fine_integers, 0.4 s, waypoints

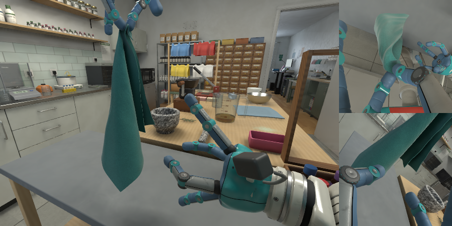R 391 -18 1021, 58 81 2, 81 -58 -2, 40, tips 0 -26 123, 95 0 110, 0 27 123, -95 0 110. L 464 74 1233, 0 0 -100, 69 -73 0, 0, tips 0 4 124, 76 0 122, 0 -8 123, -83 0 119. Base. Head 0 17. Camera 169 0 1162, 95 0 -30, 0 -100 0
39130,-1846,102084,-16319,-8221,-16499,3981,0,-2643,12336,9508,0,10963,0,2678,12304,-9493,0,10975,46398,7408,123309,29189,11607,-10,0,0,399,12351,7574,0,12179,0,-810,12326,-8297,0,11885,0,0,0,2,3019

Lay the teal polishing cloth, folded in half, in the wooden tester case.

40096,-2046,102253,-16265,-8278,-16433,2906,0,-2043,12336,9650,0,10825,0,2178,12304,-9593,0,10875,46397,7408,123312,29190,11612,-8,0,0,-2201,10308,7598,0,12183,0,2640,9280,-8517,0,11738,1,0,0,1,3042
